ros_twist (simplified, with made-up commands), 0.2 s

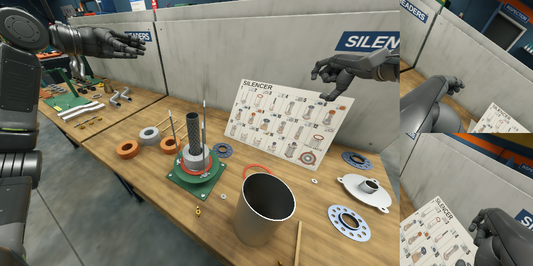R 655 -222 327, 42 21 -88, 85 25 46, 35, tips 16 13 111, 15 81 112, 6 44 74, -10 40 66, -22 39 60. L 590 313 447, 32 -89 -34, -94 -34 0, 96, tips 15 16 121, 21 -110 122, 4 -110 123, -12 -111 119, -28 -109 99. Base. Head 14 30. Camera 169 22 508, 74 20 -64, 23 -97 -4

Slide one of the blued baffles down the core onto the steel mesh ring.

right_twist: {linear: {x: -0.002, y: 0.151, z: -0.162}, angular: {x: 0.19, y: 0.39, z: 0.25}}
right_gripper: {position: 0.035}
right_thumb: {thumb_x: 0.000, thumb_y: 0.000, thumb_z: 0.000}
right_index: {index_x: 0.000, index_y: 0.000, index_z: 0.000}
right_middle: {middle_x: 0.000, middle_y: 0.000, middle_z: 0.000}
right_ring: {ring_x: 0.000, ring_y: 0.000, ring_z: 0.000}
right_little: {little_x: 0.000, little_y: 0.000, little_z: 0.000}
left_twist: {linear: {x: 0.000, y: 0.000, z: 0.000}, angular: {x: 0.00, y: 0.00, z: 0.00}}
left_gripper: {position: 0.096}
left_thumb: {thumb_x: 0.000, thumb_y: 0.000, thumb_z: 0.000}
left_index: {index_x: 0.000, index_y: 0.000, index_z: 0.000}
left_middle: {middle_x: 0.000, middle_y: 0.000, middle_z: 0.000}
left_ring: {ring_x: 0.000, ring_y: 0.000, ring_z: 0.000}
left_little: {little_x: 0.000, little_y: 0.000, little_z: 0.000}
cmd_vel: {linear: {x: 0.000, y: 0.000}, angular: {z: 0.00}}
head: {pan: 0.00, tilt: 0.00}
